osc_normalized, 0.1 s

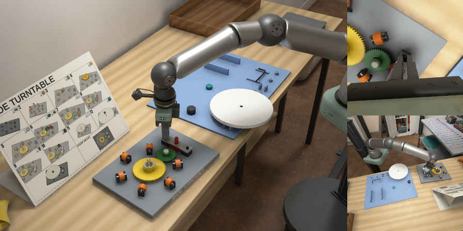R 723 -174 59, 0 0 -100, -57 -82 0, 7. Base. Camera 1254 827 1003, -39 -69 -61, -87 50 -1

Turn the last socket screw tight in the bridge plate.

[0.000, 0.000, 0.000, 0.000, 0.000, -0.358, 1.00, 0.000, 0.000, 0.000]
